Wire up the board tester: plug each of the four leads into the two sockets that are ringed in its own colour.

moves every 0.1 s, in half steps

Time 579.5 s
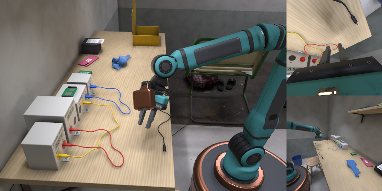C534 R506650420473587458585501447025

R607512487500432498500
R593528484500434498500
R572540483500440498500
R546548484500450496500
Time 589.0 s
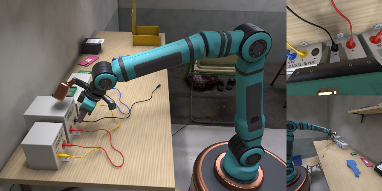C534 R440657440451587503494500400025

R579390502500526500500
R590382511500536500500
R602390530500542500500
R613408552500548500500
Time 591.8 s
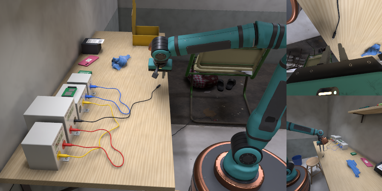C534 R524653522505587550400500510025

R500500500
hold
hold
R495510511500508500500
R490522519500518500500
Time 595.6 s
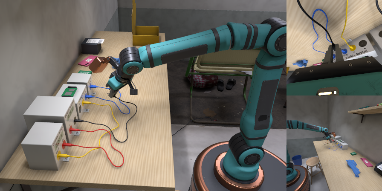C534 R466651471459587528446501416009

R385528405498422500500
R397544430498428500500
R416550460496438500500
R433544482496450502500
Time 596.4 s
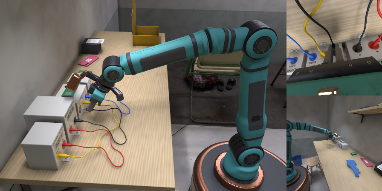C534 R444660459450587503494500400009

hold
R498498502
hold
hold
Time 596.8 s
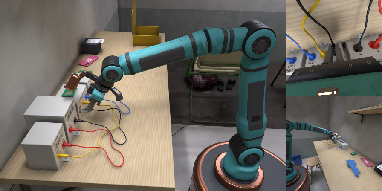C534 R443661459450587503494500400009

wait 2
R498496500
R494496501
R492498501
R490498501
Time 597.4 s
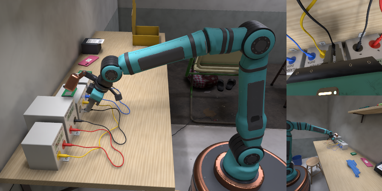C534 R442661459450587503494500400009

R486498502
R480496502
R468498504
R462500505
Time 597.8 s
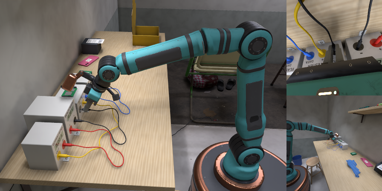C534 R440661459451587503494500400009

R466502504
hold
R488500501
R496500500
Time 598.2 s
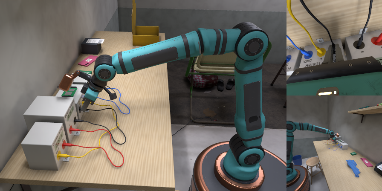C534 R438660459452588503495500400009

hold
hold
hold
R500498502
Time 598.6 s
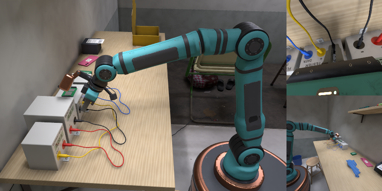C534 R438661459451587503495500400009

R502498502
R502498502500500502500
R502498502500500502516
hold
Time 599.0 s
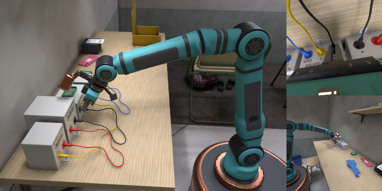C534 R438661459451587503495500400009

hold
hold
hold
hold
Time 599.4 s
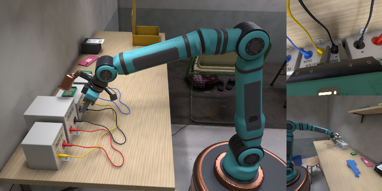C534 R438661459450587503495500400025

hold
R512480501
R522462499
R538440497
R552428498500500500540
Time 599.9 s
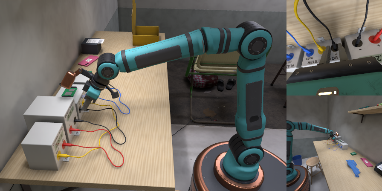C534 R440657459450587503495500400025

R566424496500500500540
R578422496500500500537
R582428496
R580438496
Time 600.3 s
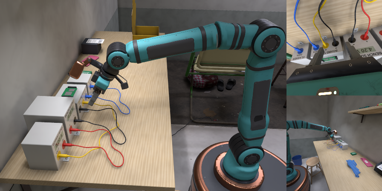C534 R451645459450587503495500400070

R564450496
R548464498
R528478499
hold
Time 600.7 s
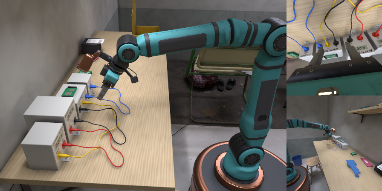C534 R460639458450587503495500400070

hold
hold
hold
hold
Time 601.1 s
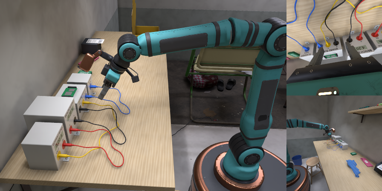C534 R460638458450587503495500400070

hold
hold
hold
hold
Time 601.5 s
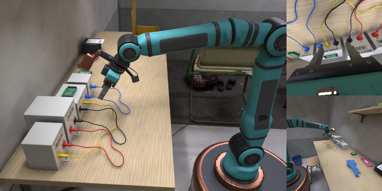C534 R460638458450587503495500400070

done
